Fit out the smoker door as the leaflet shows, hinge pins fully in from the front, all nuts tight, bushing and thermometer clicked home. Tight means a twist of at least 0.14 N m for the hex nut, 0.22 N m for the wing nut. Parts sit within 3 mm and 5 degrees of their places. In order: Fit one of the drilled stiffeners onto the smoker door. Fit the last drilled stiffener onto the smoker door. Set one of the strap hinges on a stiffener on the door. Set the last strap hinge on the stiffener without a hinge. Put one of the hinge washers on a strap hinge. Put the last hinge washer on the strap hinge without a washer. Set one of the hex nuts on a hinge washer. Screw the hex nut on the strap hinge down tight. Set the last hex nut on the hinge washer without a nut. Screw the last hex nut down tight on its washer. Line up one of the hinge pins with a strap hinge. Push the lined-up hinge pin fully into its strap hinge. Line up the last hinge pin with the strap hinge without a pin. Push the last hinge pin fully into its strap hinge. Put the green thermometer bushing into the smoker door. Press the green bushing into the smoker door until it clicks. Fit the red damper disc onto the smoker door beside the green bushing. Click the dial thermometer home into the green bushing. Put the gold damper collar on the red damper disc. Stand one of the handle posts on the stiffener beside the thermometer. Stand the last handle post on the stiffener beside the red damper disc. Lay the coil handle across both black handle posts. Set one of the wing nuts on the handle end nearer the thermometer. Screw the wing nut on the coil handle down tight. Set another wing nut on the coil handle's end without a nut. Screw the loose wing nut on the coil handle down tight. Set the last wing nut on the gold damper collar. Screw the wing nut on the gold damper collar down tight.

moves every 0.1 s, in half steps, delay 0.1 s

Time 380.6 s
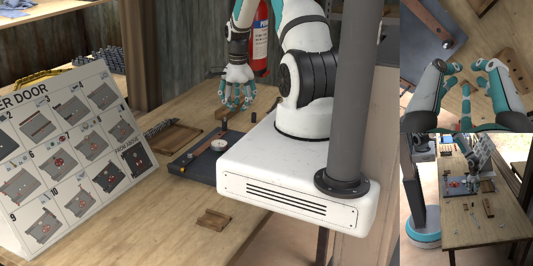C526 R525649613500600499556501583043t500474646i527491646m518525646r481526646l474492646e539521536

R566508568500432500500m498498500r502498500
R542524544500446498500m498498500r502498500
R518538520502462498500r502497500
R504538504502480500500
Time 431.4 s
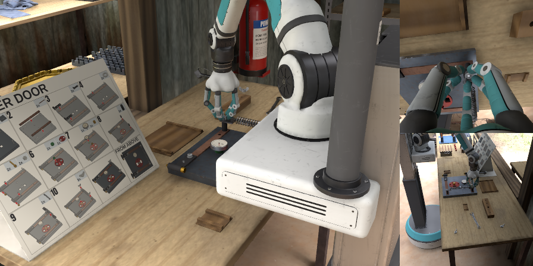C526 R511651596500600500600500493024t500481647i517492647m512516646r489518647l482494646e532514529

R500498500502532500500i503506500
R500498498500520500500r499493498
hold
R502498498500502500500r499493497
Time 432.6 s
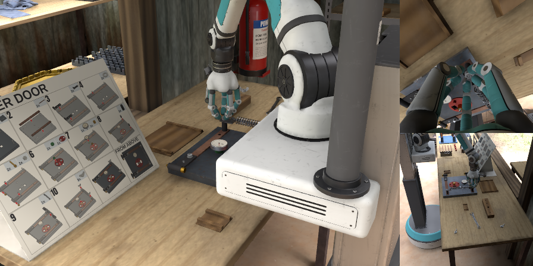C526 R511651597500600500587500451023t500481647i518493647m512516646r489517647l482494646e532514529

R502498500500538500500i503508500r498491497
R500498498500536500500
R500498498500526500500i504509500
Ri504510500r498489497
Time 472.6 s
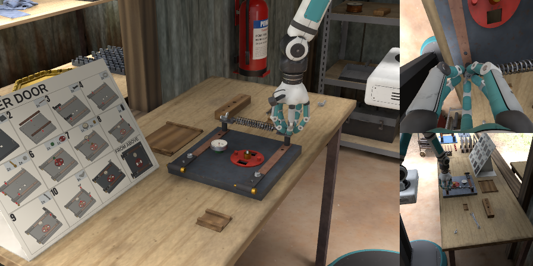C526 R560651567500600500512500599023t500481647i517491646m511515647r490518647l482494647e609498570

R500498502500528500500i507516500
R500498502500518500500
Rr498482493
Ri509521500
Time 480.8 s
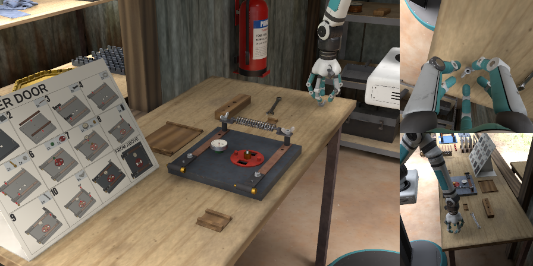C526 R609664660500600500448500585045t500470647i529490647m518525647r482525647l471491647e627507623

R502524498t500503499i497501499m498497499r502498499l503501499
R502518500t500507497i491503496m494492496r505493496l509503496
R502512498t500502499i498500499m498498499r501499499l502500499
R500506498t500505498i493502497m495494497r504494497l507502497
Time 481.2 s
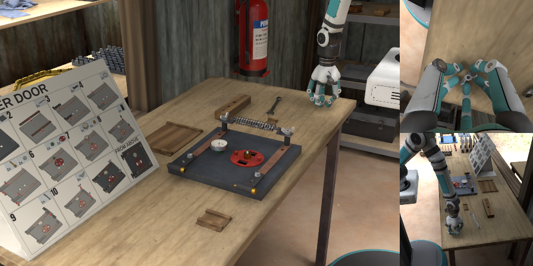C526 R609669660500600500448500586031t500476645i522493645m514519645r486519645l478493645e625511628

Rt500507497i490503495m494491495r506491495l511503495
R502498500t500497502i503499502m503503502r498502502l497499502
hold
Ri509497505m506509505r495508505l490497505
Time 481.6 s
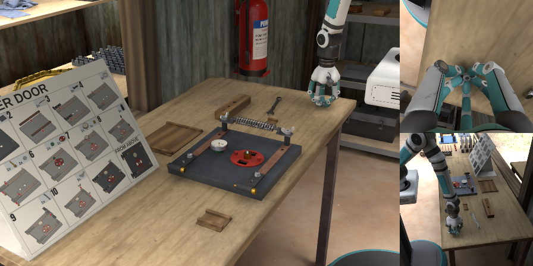C526 R609670660500600500448500586024t500478645i519494644m512516644r488516643l482494644e625512628

Ri504499502m502504502r498504502l495499502
Rt500504500i498501501m498498500r501498501l502501501
Rt500506500i495502500m496495500r503496500l505502500
Ri495502500
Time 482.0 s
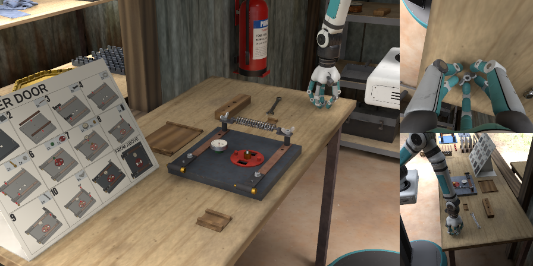C526 R609670660500600500448500586033t500476647i524492647m514520647r485520647l476492647e625512628

Rt500506500i494502500m497495500r504495500l506502500
Rt500506500i495502500m496495500r503496500l506502500
Rt500506500i494502500m496495500r503495500l506502500
Rt500506499i494502499m496495499r504495499l506502499
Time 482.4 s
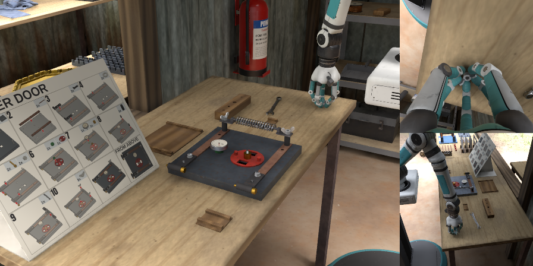C526 R609670660500600500448500586020t500484647i517494647m511515648r489515647l483494647e625512628

Rt500506500i494502499m499499499r501499499l506502499
Rt500505500i493503499l507503499
Rt500499500
Ri494503499l502501499
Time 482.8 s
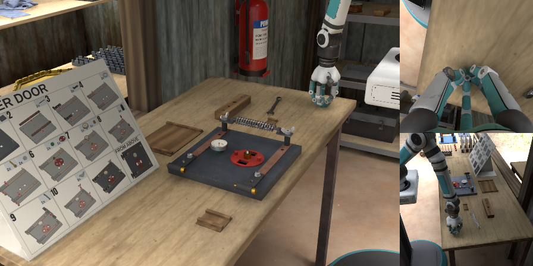C526 R609670660500600500448500586016t500489647i513495648m510515648r489515647l487495648e625511628

Rt500500499m498497498l503502498
Rt500506498i493503496m496493496r504494497l508503496
Rt500510496i489504492m493489494r507490494l513505493
Rt500511495i486505490m491487492r509488492l516506491
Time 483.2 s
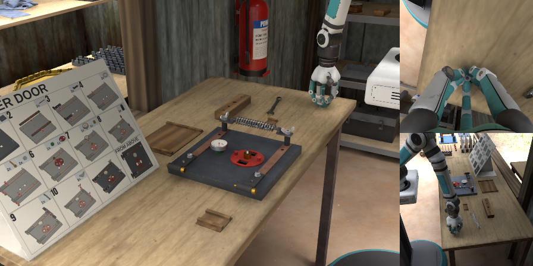C526 R609670660500600500448500586015t500489646i511496648m510514647r489515647l488496648e625511628

Ri486504491r508489493
Rl514505491
Rm491489492
hold
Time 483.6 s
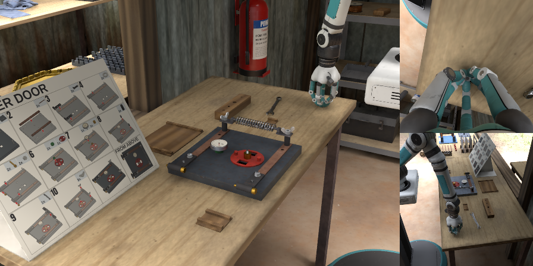C526 R609670660500600500448500586013t500491646i511497647m510514647r489515647l489496647e625512628

Ri487503492r509489493
hold
R502492498
R502482498
R500466498
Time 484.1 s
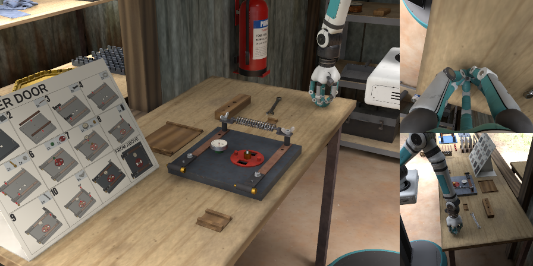C526 R609669660500600500448500586013t500491646i511497647m510514647r489515647l489496647e625511628

R500448498
R502424498500496500500
R502396498500490500500
R488392481500480500500
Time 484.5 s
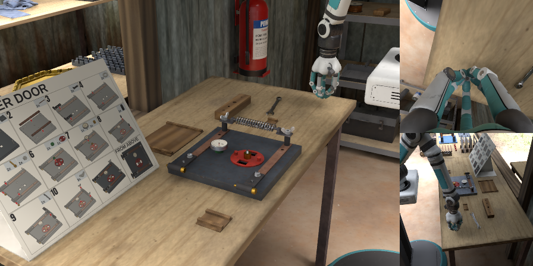C526 R609658660500600500447500585013t500491646i511497647m510514647r489515647l489496647e629504620

R464414447500472500500
R443448421498468498500
R430478404498470498500
R425496397498472500500
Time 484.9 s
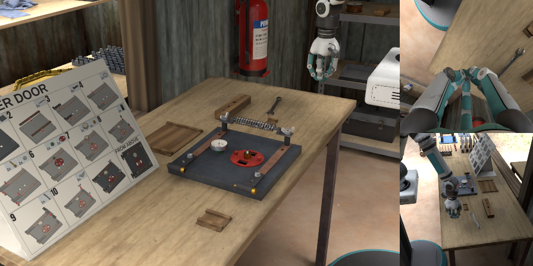C526 R602640650500600501433500574013t500491646i511497647m510514647r489515647l489496647e634493602

R425502395500472502500t500509495i487502493m490490493r509490493l515504492
R425502393498472502500
R425500393498472502500
R425500395498472502500
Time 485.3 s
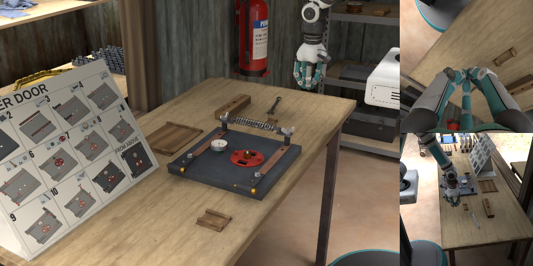C526 R585640628501600501419500558013t500491646i511497647m510514647r489515647l489496648e629492592

R425500395498472502500
R423500395498472502500
R425500395498470500500
R425502395498470500500
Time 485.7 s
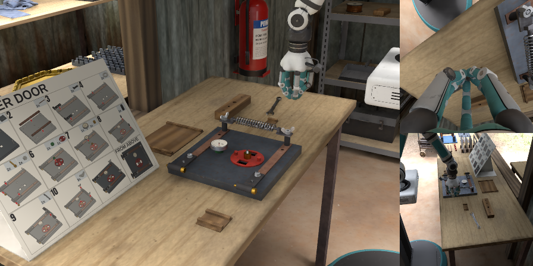C526 R569640605500600501408500540013t500491646i511497647m510514647r489515647l489496648e622493585

R423500395498472502500
R425500395498472502500
R425500395498472502500
R425500395498472502500
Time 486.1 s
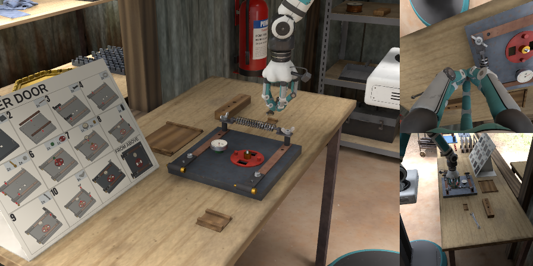C526 R552640582501600501402501519013t500491646i511497647m510514647r489515647l489496648e613496576

R425500395498472502500
R426508399498472500500
R430522404498470500500
R450540427498474502500
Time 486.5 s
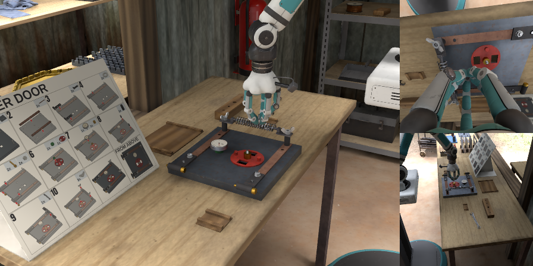C526 R536640560501600501400501498013t500491646i511497647m510514647r489515647l489496648e603502567

R479556466498482502500
R497556494500490502500i488501493l515505490
R502546502
R504528502
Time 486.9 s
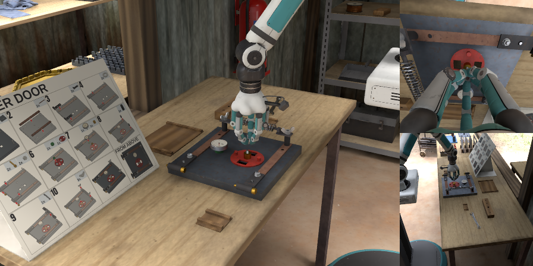C526 R528651550501600501401501484013t500491646i511497647m510514647r489515647l489496648e593510562

hold
R504500500r509490493l515504491
R502498500
hold
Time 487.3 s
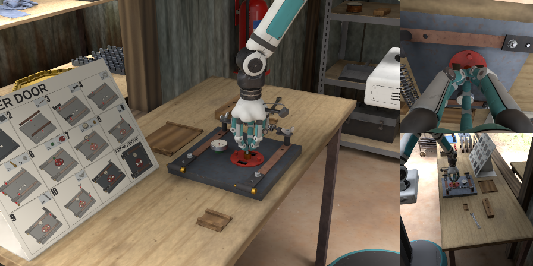C526 R529655550500600500401500484013t500491646i511497647m510514647r490515647l489496647e591512561

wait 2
Ri488501494
Rl515505491
R504496502m490489492
Ri486504491
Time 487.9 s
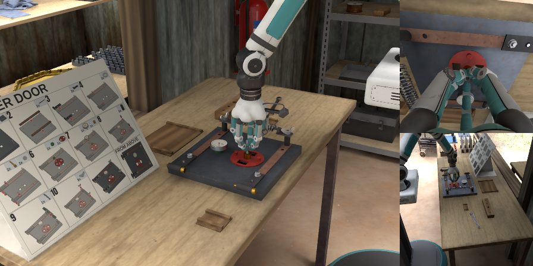C526 R528655550500600500401500484013t500491646i511497647m510514647r490515647l489496647e591512561

hold
hold
Ri487503492
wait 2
R502502500
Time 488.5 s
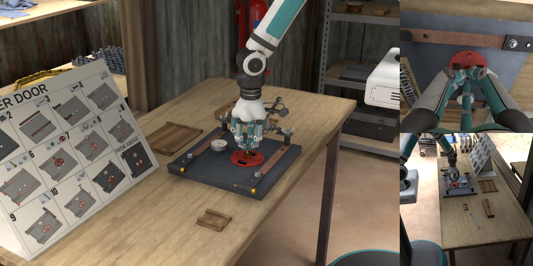C526 R529655550500600500401500484013t500491646i511497647m510514647r490515647l489496647e592512562

R500504500498500502500
R500504500
R502504500
R502504500
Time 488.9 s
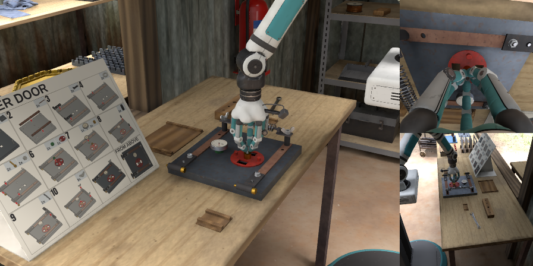C526 R528656550500600500401500484013t500491646i511497647m510514647r490515647l489496647e591513562

R502502500
R502502500
R502502500500500500500
hold
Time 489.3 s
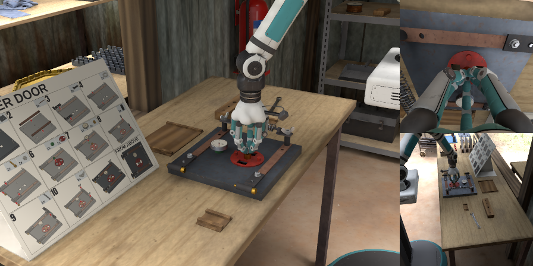C526 R528657550500600500401500484013t500491646i511497647m510514647r490515647l489496647e590513562

hold
Rt500504498i493502497m495494497r505495497l508502496
Rt500499500i499500500m500499500r500499500l501500500
Ri501500500m500501500r500501500l499500500
R504496500m500501500r500501500
R502480500t500500499i501500499m500501499r500501499l499500499
R500464496500508500500t500499499i501500499m501501499r500501499l499500499
R498462482500540500500t500495500i505498499m503503499r497503499l495499499
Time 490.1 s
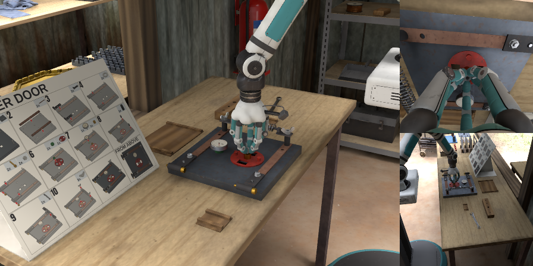C526 R528656550500600500401500484017t500489646i513497648m510516648r489517647l487495648e591513562

R493472467500574500500t500490500i509497499m505506500r495506500l491498499
R487480459500590500500t500487501i511496500m506508500r494508500l490497500
R487484459500588500500t500487500i511496500m507509500r493509500l489497500
R493492467500572500500t500488500i511496500m507509500r493510500l489497500
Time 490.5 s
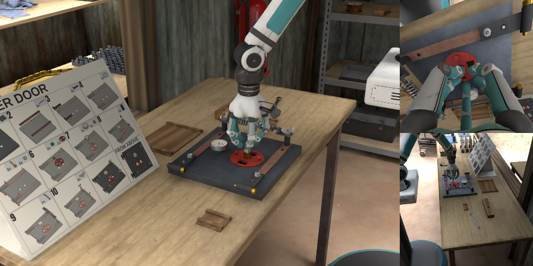C526 R526650544500600500404500530031t500480646i520494646m514520647r485521646l480493647e593511559

R496500478500552500500t500488500i511496500m507509500r493510500l489496500
R499502488498528500500t500488500i512496500m507510500r493510500l489496500
R502500496498510500500t500489500i512496500m508510500r493510500l489496500
Rt500492500m505507500r495507500l491497500
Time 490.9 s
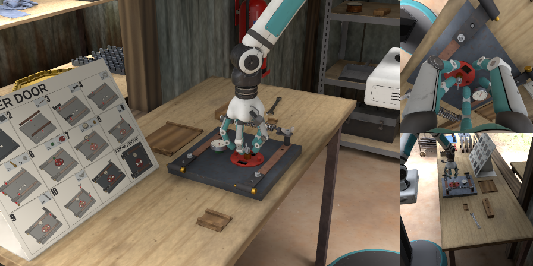C526 R524649538500600500424500565059t500465646i532490646m522531647r477532646l468489647e593512557

Rm503503500r497503500
Rm500499500r499500500
Rm499498500r501498500l499500500
Rm498498500r502498500
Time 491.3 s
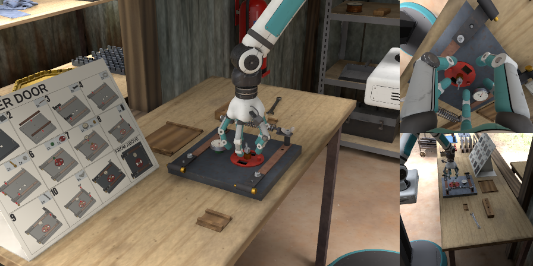C526 R525649538500600500424501565074t500457647i541487646m527536647r472538646l459487647e593512557

Rr502498500
Rr502498500
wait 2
R502510502502500502500
R500524504
R502528502
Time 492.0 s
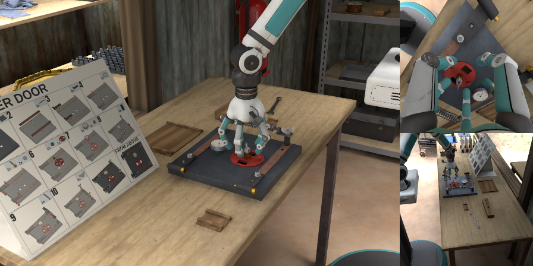C526 R524650538500600500424500565070t500457647i541487646m525535647r474535646l459487647e592513556

R502522504
R506510519
R511500535
R525498534
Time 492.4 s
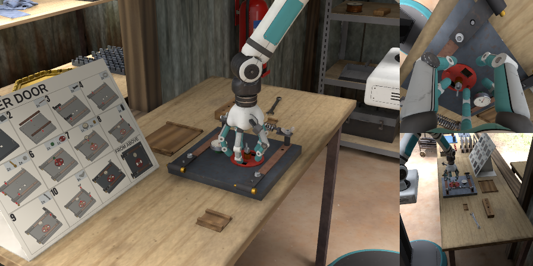C526 R524655540500600500424500565070t500457647i541487646m525535647r475535646l459487647e590515557

R538498521
R546498500
R546498484r498498500
R535500469
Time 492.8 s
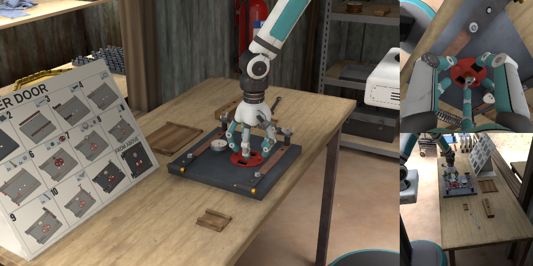C526 R531655544499600500424499565071t500457647i541487646m525535647r477537646l459487647e593512559

R518498457r498495500
R496498455
R479498462r501495500
R464498477r504497499
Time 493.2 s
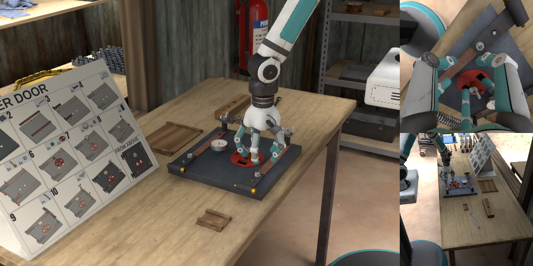C526 R535655536500600501424499565072t500457647i541487646m525535647r471535647l459487647e594511554

R458498492
R459498513
R467498529
R482498541r503504501
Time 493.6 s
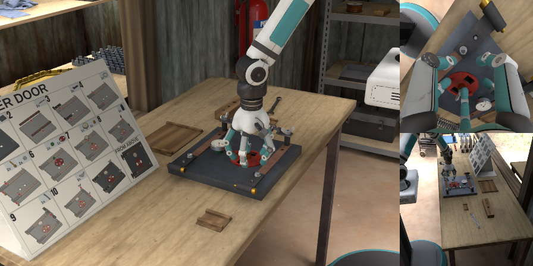C526 R526655534500600501424499565068t500457647i541487646m525535647r473529646l459487647e591515554

R500500546r502506501
R520500542r501507502
R537500531r498508502
R545500514r495507502
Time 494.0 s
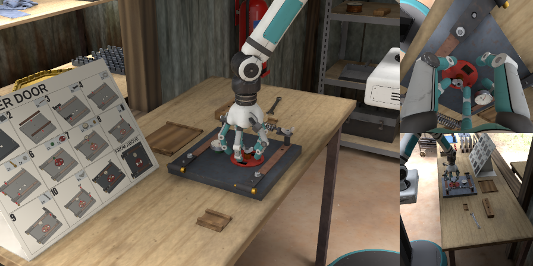C526 R525655543500600500424499565066t500457647i541487646m525535647r480532645l459487647e590515558

R547500496
R540498477r495503501
R529498464r497499500
R510498457r498496500
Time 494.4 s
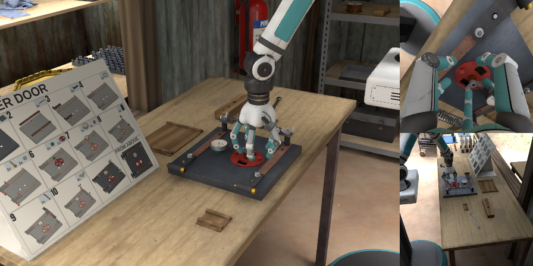C526 R534656543499600500424499565073t500457647i541487646m525535647r477542647l459487647e594511558

R492498457r500493499
R473498466r501491499
R462498481r503491498
R458498500r505493499
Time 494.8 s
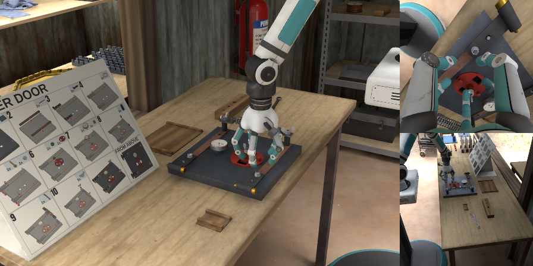C526 R532656534500600501424499565074t500457647i541487646m525535647r470538647l459487647e593513553

R460498519r505496499
R473498534
R488500545r502502500
R510500545r501505501
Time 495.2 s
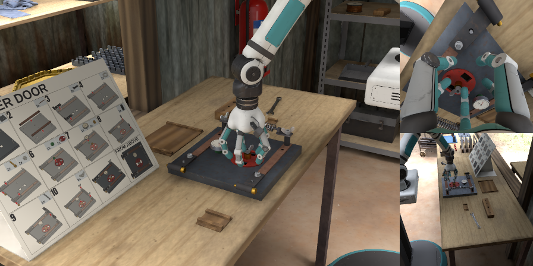C526 R524656537500600501424499565066t500457647i541487646m525535647r475527645l459487647e589516555

R527500540r500508502
R540500526r498509502
R547500508r495508502
R547498488r494505502
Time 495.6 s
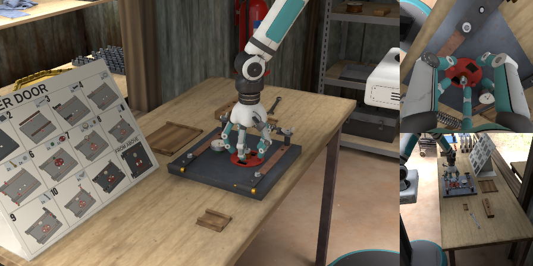C526 R528656544499600500424499565067t500457647i541487646m525535647r481533646l459487647e591513559

R538498473r495502501
R522500460
R504500454r498496500
R485498461r500493499
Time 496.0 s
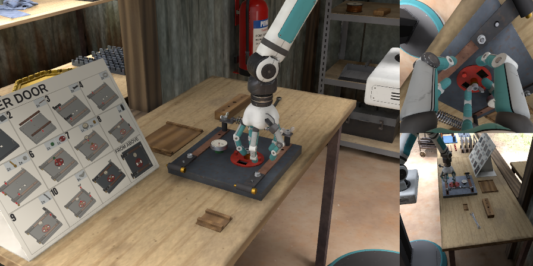C526 R535656540499600501424499565075t500457647i541487646m525535647r473543648l459487647e594511556

R468496471r502492499
R459498488r505492498
R457498506r506494499
R466498525
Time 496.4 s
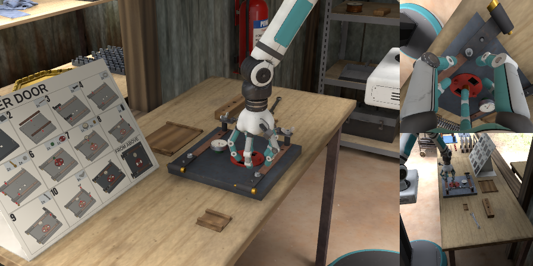C526 R529656533500600501424499565072t500457647i541487646m525535647r470534647l459487647e592514553

R477498538
R496500546r502504500
R514500543r501506501
R531500533r499508502
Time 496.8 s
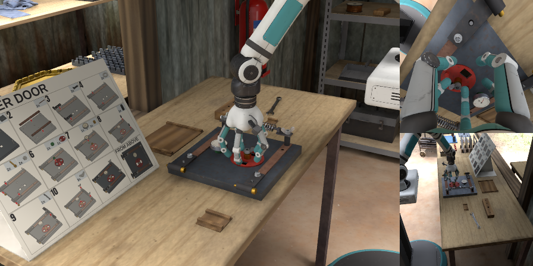C526 R524656540500600500424499565065t500457647i541487646m525535647r477527645l459487647e589516556

R542500520r496509502
R548500502r494507502
R546500484r494505501
R533498467
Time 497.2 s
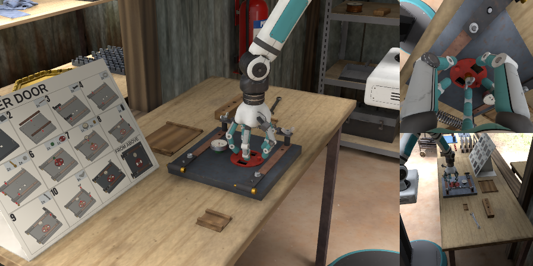C526 R531656544499600500424499565071t500457647i541487646m525535647r479538647l459487647e592512558

R518498457r497497500
R496498457r499494500
R479498462r500491499
R464498477r503491499
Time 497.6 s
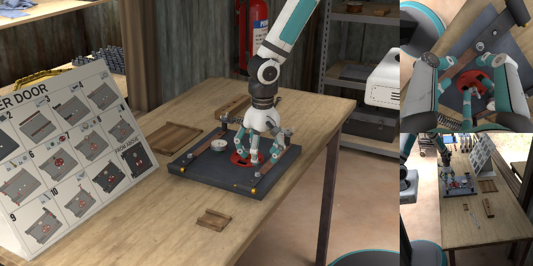C526 R534656536500600501424499565076t500457647i541487646m525535647r470542648l459487647e594512554

R458498492r506493498
R459498515r506495499
R467498531
R484498543r503501500
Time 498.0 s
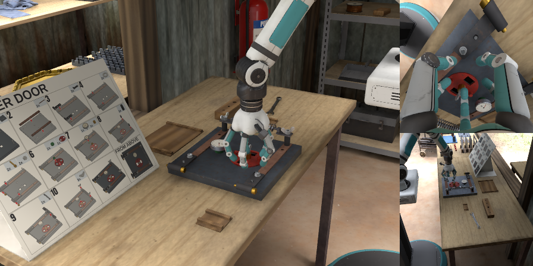C526 R526656534500600501424499565068t500457647i541487646m525535647r472530646l459487647e590516554

R502500544r502505501
R521500540r500507502
R537500531r499509502
R547500514r496509502
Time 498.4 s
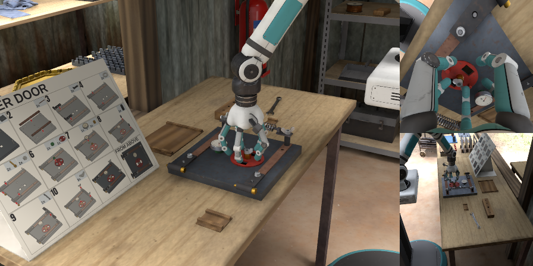C526 R525656543500600500424499565065t500457647i541487646m525535647r480529645l459487647e590515558

R546500498r494507502
R529496492r494504501
R508492497r493498501
R498482504r494494500
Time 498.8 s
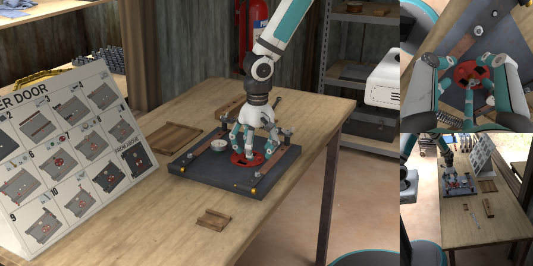C526 R532656544499600500424499565073t500457647i541487646m525535647r478543647l459487647e593512558

R494470505r495493500
R496476504r499494499
Rr502497499
hold
